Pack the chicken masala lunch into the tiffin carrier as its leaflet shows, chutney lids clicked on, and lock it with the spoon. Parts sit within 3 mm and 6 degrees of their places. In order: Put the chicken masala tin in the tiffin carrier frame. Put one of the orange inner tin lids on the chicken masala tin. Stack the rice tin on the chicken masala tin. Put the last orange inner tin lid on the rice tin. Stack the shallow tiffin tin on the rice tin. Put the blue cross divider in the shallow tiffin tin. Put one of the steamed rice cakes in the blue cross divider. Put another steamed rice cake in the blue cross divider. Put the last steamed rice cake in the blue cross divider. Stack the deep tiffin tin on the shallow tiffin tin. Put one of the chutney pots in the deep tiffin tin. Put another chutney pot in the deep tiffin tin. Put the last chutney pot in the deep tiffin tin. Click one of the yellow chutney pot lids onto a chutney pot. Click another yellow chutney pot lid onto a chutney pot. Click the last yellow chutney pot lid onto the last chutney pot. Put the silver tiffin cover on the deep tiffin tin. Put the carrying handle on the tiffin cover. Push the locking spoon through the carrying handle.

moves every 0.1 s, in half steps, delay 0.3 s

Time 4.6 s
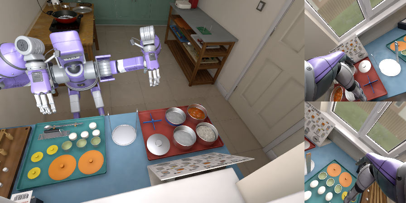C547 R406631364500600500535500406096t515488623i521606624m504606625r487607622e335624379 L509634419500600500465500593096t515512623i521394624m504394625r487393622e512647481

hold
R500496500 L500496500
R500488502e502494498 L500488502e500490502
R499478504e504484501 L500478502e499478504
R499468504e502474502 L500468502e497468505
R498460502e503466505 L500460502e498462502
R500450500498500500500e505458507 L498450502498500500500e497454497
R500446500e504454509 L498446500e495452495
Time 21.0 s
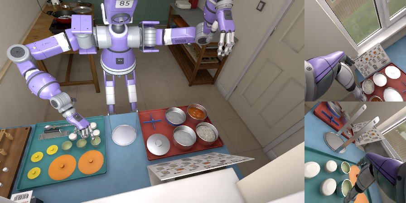C547 R426696361498595469593491465070t515488623i515604624m506543575r490540566e351620422 L575576408500600501480499598096t515512623i521395624m504394625r487394622e582589470

R535504418524522495500t500510500i500488500 L507566514506540501500t500487500i500512500m500512500r500512500
R531506427522520495500t500510500i500488500 L507566514506540499500t500486500i500512500m500512500r500512500
R526508438518518494500t500509500i500488500 L507566516504540499500t500488500i500511500m500512500r500512500
R518516459513512497500t500509500i500495500 L505566515504542499500t500490500i500512500m500512500r500512500
R509522477507508497500t500509500i500496500 L505566515504540499500t500491500i500512500m500512500r500512500
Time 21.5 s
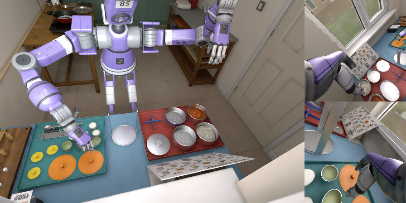C547 R434698343497599489586497449042t515505625i515581626m506543575r490540566e365621406 L576591411500600505511495599065t515493624i521414626m504413625r488413622e585597480

R505516489502504498500t500509500i500498500 L505566515506540499500t500491500i500506500m500507500r500505500
Rt500502499i500494499m500500499 L507564516507540497500t500492500i500505500m500505500r500505500
Rt501514497i502483496m500500497r500500498 L507564514505540497500t500497500i500503500m500503500r500504500
Rt500504500i499500500m500501500r501500500 L507564514505540497500t500501500i500502500m500501500r500503500
Rt500510498i500494498m500500499r500500499 L505566513505540497500t500494498i500505499m500503499
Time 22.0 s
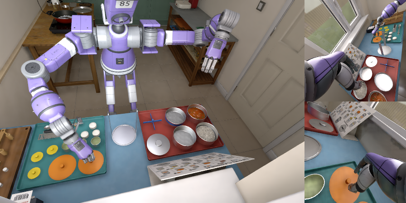C547 R439702334500600500580500440023t515519625i515571626m506543575r490540566e375625400 L578608415504600508545491589030t515477624i521432626m504431625r488431622e586603488

Rt499497501i499509502m500500502r500500501 L505566515505540497500t500498500i500501500m500501500
Rm500500501 L505566515503540497500t500495499i500503499m500502499
L505566515503540497500t500502501i500498500m500500501
L505564515503540495500
L505566515503540495500
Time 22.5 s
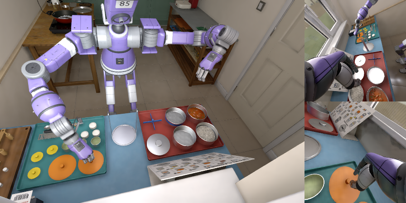C547 R439702334500600500580500440009t515529623i516562624m506543573r490540565e375625400 L580624419511599510573485567019t515470623i521437625m504435625r488434622e586606492

L505566515503540495500
L505566515501540494500m500500499
L507566516501540494500
L506568518501542494500
L505566515501540496500
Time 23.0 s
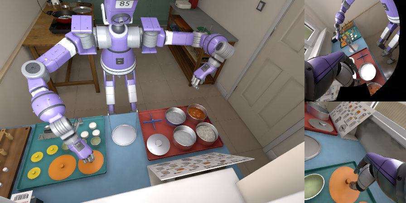C547 R439702334500600500580500440017t515525624i515569626m506544574r490540566e375625400 L581642423518598507591481536022t515472624i521435625m504435626r488434622e586608494

L505566515501540494500
L506566518499540494500
L506568518499542494500
L506566518499540496500
L505566515499540496500
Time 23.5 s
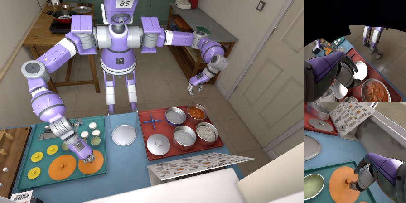C547 R439702334500600500580500440017t515525624i515569626m506544574r490540566e375625400 L583659426524597501597476502022t515472624i521435625m504435625r488434622e586610494

L507568516499540494500
L507570516497540493500
L505572515497540495500
L505574515497536495500
L504566511498528498500
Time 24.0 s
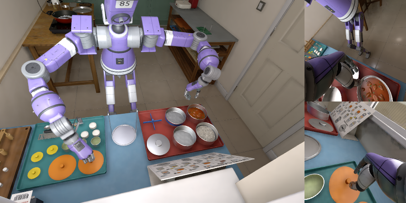C547 R439702334500600500580500440017t515525624i515569626m506544574r490540566e375625400 L584674430527596491591472471022t515472624i521435625m504435625r488434622e586612494

L503554507498520498500
L502530502
hold
hold
hold
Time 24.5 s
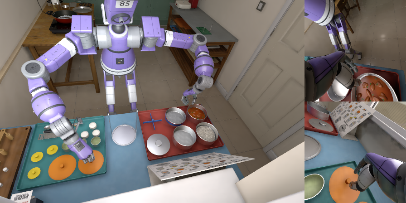C547 R439702334500600500580500440017t515525624i515569626m506544574r490540566e375625400 L586693433526595481576468444022t515472624i521435625m504435625r488434622e586615493

L500500500
Le503492497
hold
hold
Re500502500 Le501492496
hold
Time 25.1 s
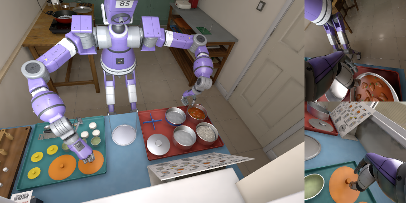C547 R439702334500600500580500440017t515525624i515569626m506544574r490540566e375625400 L586695433526595481576467443022t515472624i521435625m504435625r488434622e586614493

hold
Re500500498 Le501490496
hold
hold
Le503492497
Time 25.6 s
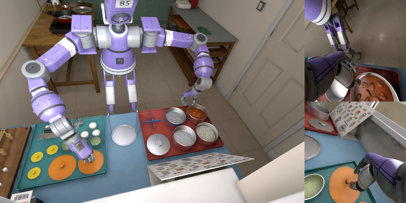C547 R439702334500600500580500440017t515525624i515569626m506544574r490540566e375625400 L586695433526595480576467444022t515472624i521435625m504435625r488434622e586613492

hold
hold
hold
hold
L498520500
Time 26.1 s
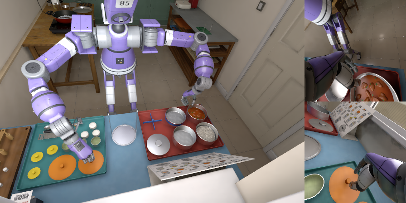C547 R439701334500600500580500440017t515525624i515569626m506544574r490540566e375625400 L586695433526594480576467444022t515472624i521435625m504435625r488434622e587610491

L498542502t500497500i500502500m500502500r500503500
L498552502t500495500i500504500m500504500r500505500
L500548502t500495500r500505500
L500528500t500495500i500504500m500504500r500505500
L500510500t500495500i500504500m500504500r500505500
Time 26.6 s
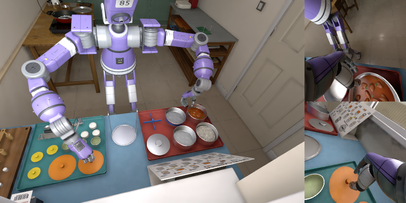C547 R439702334500600500580500440017t515525624i515569626m506544574r490540566e376625400 L585697433526595481576467443022t515472624i521435625m504435625r488434622e587611489

Lt500495500i500504500m500504500r500505500
Lt500495500i500504500m500504500r500505500
Lt500495500i500504500m500504500r500505500
Lt500500499i500505500m500504500r500505500
Lt500501499i500505500m500505500
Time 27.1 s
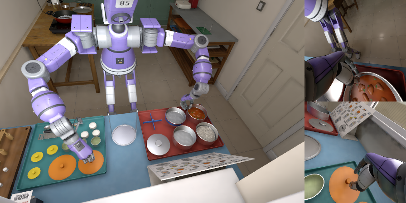C547 R439702334500600500580500440017t515525624i515569626m506544574r490540566e376625400 L585705434526595481576467443007t515464625i521442625m504442625r488443622e587612486

Lt500496499i500501500m500499500r500503500
Lt501481494i499507496m500502498
Lt503467486i499514493m500505496
Lt505461479i499520490m501510495
Lt505464480
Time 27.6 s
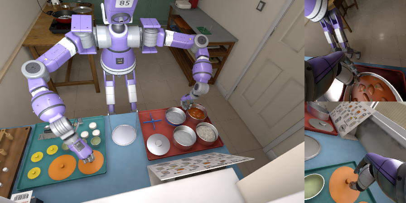C547 R439702334500600500580500440017t515525624i515569626m506544574r490540566e376625400 L585705434526595481576467443002t515463625i521446626m504446625r487450622e587612487

L498494502i499521490
L500486500
L500474498t504465481m500511494
L500466498
L500476500
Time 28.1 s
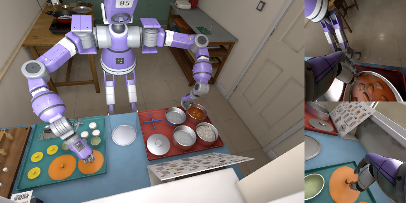C547 R439702334500600500580500440017t515525624i515569626m506544574r490540566e376625400 L585705434526595481576468443000t516459624i519445625m505445625r488450622e587612487

L500486500
hold
hold
L494476501
L484452500498502498500
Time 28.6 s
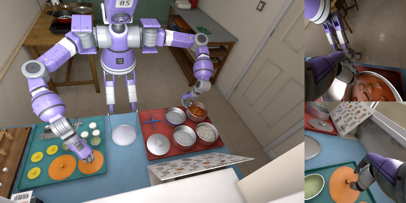C547 R439702334500600500580500440017t515525624i515569626m506544574r490540566e375625400 L585700434526595481576468443000t515459624i520445625m504445625r488450622e587611489

L460440497
L433444495498502498500
L410456492
L394468490500504498500
L388482489
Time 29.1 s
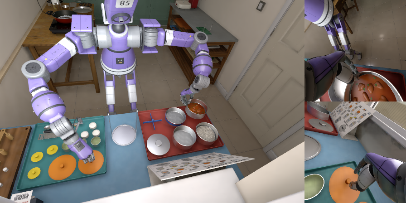C547 R439702334500600500580500440017t515525624i515569626m506544574r490540566e376625400 L582692433526595480575467443000t516459624i520445625m504445625r488450622e587611492

L384490488500504500500
L382498487498504500500
L382506487498506500500
L382510487t504466482i500522489e488498409
L380510487500504500500e479498395
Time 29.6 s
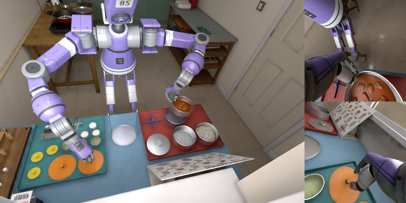C547 R439702334500600500580500440017t515525624i515569626m506544574r490540566e376625400 L552685431526594480573467440000t515459624i520445625m504445625r488450622e587610486

L384510488500504500500e470500390
L384512488498506502500e458504388
L386512488e447508389
L383510490498504500500e437514389
L381510489500504500500e425518390
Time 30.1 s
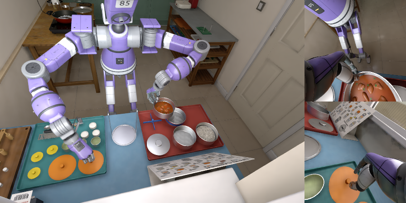C547 R439702334500600500580500440017t515525624i515569626m506544574r490540566e375625400 L522688427526594479571467437000t515459624i520445625m504445625r487450622e582610461

L382512485498504500500e413518396
L388512480498504500500e410522410
L388514478498506500500e402524418
L388520470e397528429
L396524460498504500500e398524442
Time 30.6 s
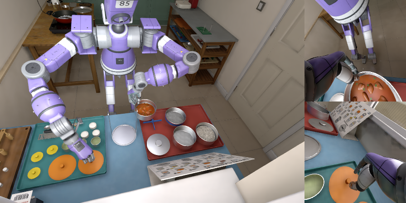C547 R439702334500600500580500440017t515525624i515569626m506544574r490540566e375625400 L492691424525594478568467435000t515459624i520445625m504445625r487450622e565614433

L410528445498506500500e407524456
L431530435e423524470
L460522440498504500500e451514483
L481516450
L495510466
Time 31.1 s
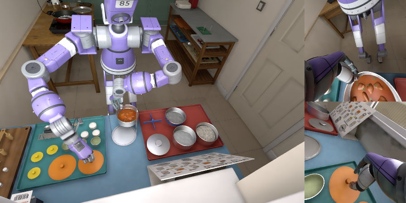C547 R439702334500600500580500440017t515525624i515569626m506544574r490540566e375625400 L466698414524594477565467432000t515459624i520445625m504445625r487450622e539621416

L499506479
L500502490
hold
hold
hold
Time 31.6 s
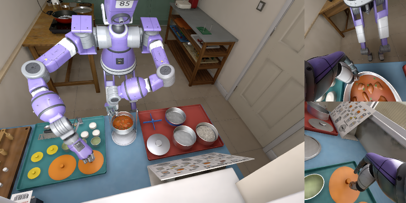C547 R439702334500600500580500440017t515525624i515569626m506544574r490540566e375625400 L462702405524594477564467431000t515459624i520445625m504445625r487450622e531624414

hold
Lt503466482m500512493
hold
hold
R500522500 L506494473502500500500m502511495
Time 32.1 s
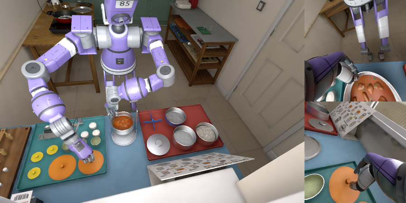C547 R439702334500600500580500440017t515525624i515569626m506544574r490540566e375625400 L462702405524594477564467431000t515459624i520445625m504445625r487450622e531624414

R500544500502500502500t500503500i499496500 L514492448505502503500
R500554500t500506500i500494500 L516498438
R500546500i500494500 L514504446
R498530502t500505500i501493500 L508508463
Rt500504500i500493500e505500497 L503508480
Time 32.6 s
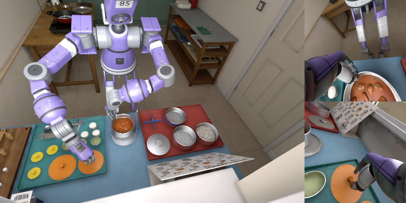C547 R439707334499600501580501440015t515526624i515567626m506544574r490540566e377628400 L464701398522595479565470430000t515459624i520445625m504446625r487450622e531625414

R500502500t500504500i500499499 L502506490
R500500500t500503499i500495498 L501504494
Rt501509497i502490496m500500498r500500498 L501502494
Rt502514495i503484495m500500497r500500497 Le497494497
Rt502515495i503483495m500500497 L500504500493498496500
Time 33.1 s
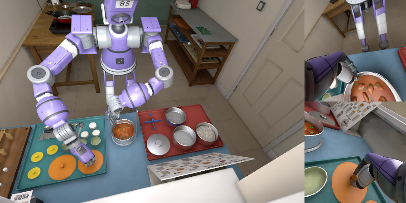C547 R439712334499600500580501440006t515531625i515561626m506544574r490540566e379631400 L466703391522595479564470430000t515459624i520445625m504446625r487450622e529627414

Ri502484495m500500497r500500497 L499512506488500497500t501474488i500517493m501509495
Rm500500497r500500497 L499510506490500498500t500491497i500506498m500503499
Rm500500497 L500504502t500501500i499500500m500499500r500499500
Rt502516495m500500497r500500497 L500502500t499501500i498499500r500498500
L500502500t499501500i499498500m500498500r500497500
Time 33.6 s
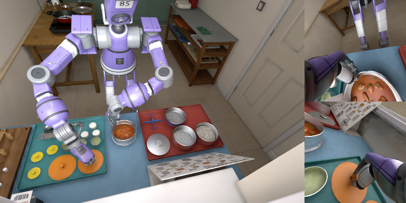C547 R439712334499600500580501440005t515532624i516559626m506544571r490540562e379631400 L465705391522594475564466431000t516459624i522445625m504446625r487450622e529627414

Rm500500497r500501497 Lt499501499i499498499m500497500r500497500
Lt499506499i499494499m500494500r500493500
Rm500500497r500501498 Lt500510499i500490500m500492500r500490500
Lt500508500i501493500
Ri503486495m500501498r500501499 Li501498500r500493500
R500496500 L500496500i501501500
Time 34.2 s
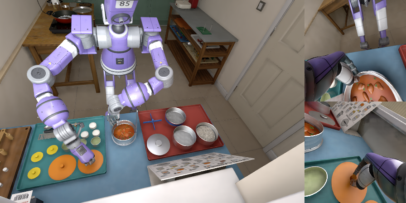C547 R438712334499600500580501440005t515532624i516559626m506544566r490541558e379631400 L466705391523594474564465432007t515463624i520441625m504442625r488446622e529627414

R502478500500502500500 L500478500
R505458503500504500500 L502460500t500501500i500500501m500499500r500498500
R520440513500508500500 L511454505e518466500
R537434527500512500500 L524460510
R556430544500518500500 L555466521500502500500
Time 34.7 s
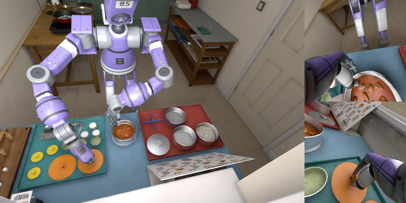C547 R438712334499600500580501440005t515532624i517559626m506545563r490542556e378630400 L465705391523594474564465432021t515471624i521435625m504435625r487436622e530626414

R567436556502524500500 L581474531
R574440560500526500500 L601480533500504500500e593478542
R578448555500528498500 L608486531502504500500e591478550
R577464540500526498500 L609492525502504500500e586484557
R583478523500524498500 L614492520502504500500e580486561
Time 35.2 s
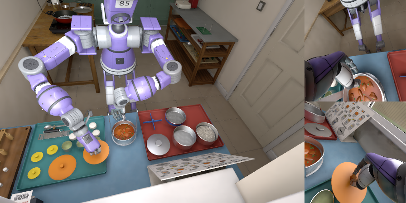C547 R447697341499600500573501432005t515532624i517559626m506545563r490542556e375619399 L473695394523594474564465431022t515472624i521435626m504435625r487434622e541619417

R586496509500524500500 L614494514502504498500
R587506506500524500500 L617496508502504498500
R571510514500522500500e570516479 L616496502502504500500
R550512532500520500500e550512489 L617498500502504500500
R525512559500518500500t504516495m500500499r500501500 L615498498502504498500
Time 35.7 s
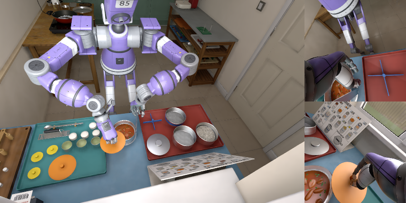C547 R469687351500600500554500416005t515532624i517559626m506545563r490542556e386619394 L504691401521594473561466429022t515472624i521435626m504435625r487434622e563614432

R508514580500516500500 L613498497502504498500
R494518591500514500500 L614500495500504500500e528492547
R488520590500512500500 L616500496500504500500
R486520569500508502500e495520505 L614500495500504498500
R487518546500506502500e500512502 L616502496502504498500
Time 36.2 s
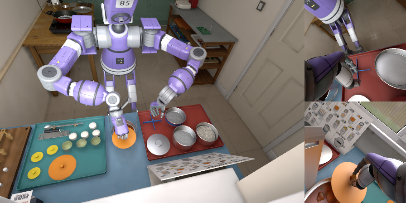C547 R481690362500600500539500408005t516532624i517559626m506545563r490543556e397624391 L534691401520595474559468426022t515472624i521435626m504435625r487434622e576613448

R492516527 L618502494502504498500
R497514514502502500500 L614500495500504498500
L612500495500504498500e501498504
R500504502 L614502495500504500500e497500493
L610504494500504500500e493504484
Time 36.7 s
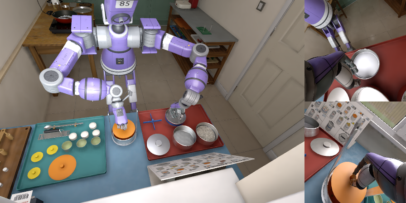C547 R478694377500600499532499405005t516532624i517559626m506545562r490543556e396629393 L564691399518595474556469423022t515472624i521435626m504435625r487434622e580613457

L599512496500504498500
L571516494500504498500
L546520496
L519512496500502498500
L506506499
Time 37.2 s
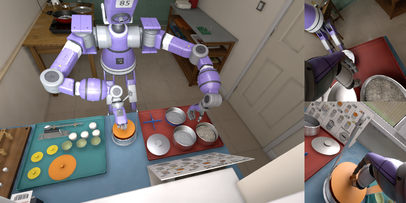C547 R478696378500600500531500405005t516532624i517559626m506545562r490543556e396629393 L592692398517595474553469421022t515472624i521435626m504435625r487434622e579614455

hold
hold
R498510498498500500500 L498520500
R498522498496502499500 L498542498t500498500i500505499m500502500r500503500
R498534498 L498554500t500496500i500507499m500504500r500506500
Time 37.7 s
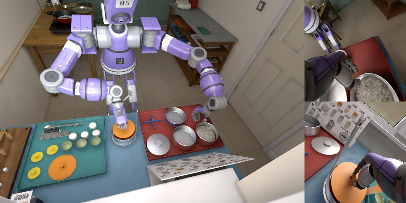C547 R478696378500600500532500405005t516532624i517559626m506545562r490543556e396629393 L598695398517595474552469420022t515472624i521435626m504435625r487434622e578616452

R500536498498500500500 L498546498t500496500
R500534500 L500530500t500496500i500504500m500504500r500506500
R500528500t503512496i501489496 L500512500t500497500i500504500m500504500r500506500
R500518500t501504499i500496499 Lt500497500i500504500m500504500r500506500
R500508500t500499500i500501500 Lt500496500i500504500m500504500r500506500
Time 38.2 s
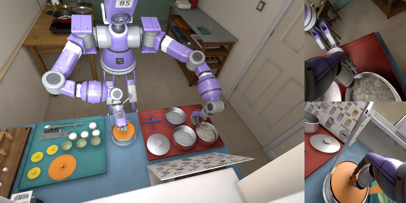C547 R477701378500600499531499405005t516532624i517559626m506545562r490543556e397633394 L598704398517595474552469420014t515469624i521441625m504438625r487439622e576621449

R500502500t499499500i500501500 Lt500496500i500499500m500504500r500505500
Rt499498500i500501500 Lt500496500m500504500
Rt500498500i500502500 Lt500496500m500505500
Rt500495500i500507500m500500502r500499501 Lt500498500m500505500
Ri499506499m500499506r500498505 Lt501488495i500508497m500503498
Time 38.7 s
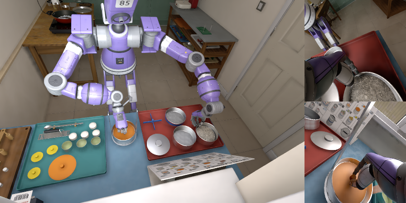C547 R478705378500600498531498405008t516530624i517561626m506545562r490543556e397636395 L598705398517595474552469420004t515464624i521444626m504444625r487448622e575622449

Rt499498500r500497507 Lt503474488i499515494m501506496
Ri498501500m500500506r500498506 Lt504465481i499520491m501509494
Ri499500500m500500506r500499505 Lt504467482
Rm500499505 L498492500t504470484i500517492r500501500
L498484500t503477490i500513495m501507497
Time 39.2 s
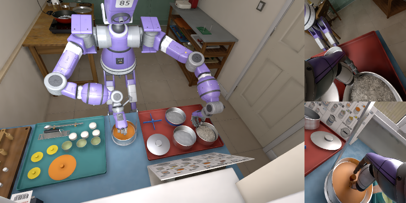C547 R478706378500600498531498405015t516525624i516567625m506544567r490541561e397636395 L598705398517595474552469420000t516460624i521445624m504447625r487449622e575622449

L500472500t503476488i500514494m501508496
Rm500500501 L500468500t503472486i500516493m501509495
L500476498t503468483i500519491m501510494
L500488500t503467482m500511494
hold
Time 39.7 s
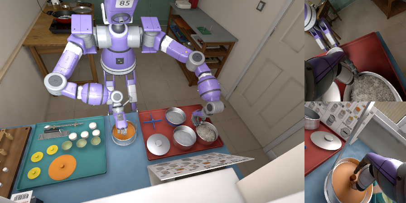C547 R478706378500600498531498405015t515526624i515568625m506543573r490540565e397636395 L598704398517595475552470420000t516460624i520445625m504446625r487450622e576621450

Li502519491
R500496500t500498500i500502500 L500494500498498498500
R500478500e497484493 L498472502e508478510
R499458494t500499500e496472489 L495448503497498497500e516466520
R504444472500502500500e501464488 L483430511496496499500e523460536
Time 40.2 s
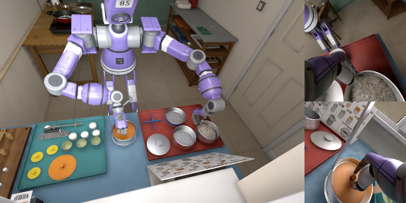C547 R478705378500600498531498405015t515526624i515568625m507543574r490540566e397636395 L598700398516595475552470420000t515460623i517445625m502448624r487450622e577619451

R510440447502506500500e507462487 L466424521498496500500
R511440418502506500500e509458488 L442424528498494500500
R501450406502506500500e505462489 L423434534500494500500
R481460403500506500500e491468494 L406448534500494500500
R458472414500506500500e475476500 L396462532500496500500
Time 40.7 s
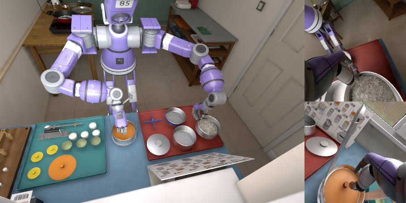C547 R478697374500600498530498405017t515524624i515569625m507543574r490540566e397629392 L595689399518595474554468422000t516460624i522446625m502447624r487450622e581612458

R431484427e453482510 L389476528498496500500
R408496434500502500500e436488518 L384488523
R394506445500502500500e424490526 L381498520500498502500
R390514452e428494529 L381502516500498502500
R390518460e431498531 L383508516
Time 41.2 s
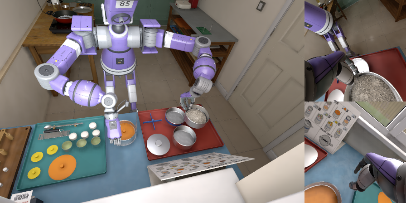C547 R472686350500600500525500403017t515524624i515569625m507543574r490540566e393621392 L571675408520595474557468425000t516460624i522446625m502447624r487450622e584607469

R390522462e435500534 L383510516500498500500
R387522464500502500500e443498534 L385510519
R387524464e449498534 L383510520500498502500
R387524464e456498531 L382510522
R387526466e463498526 L384510523498498500500
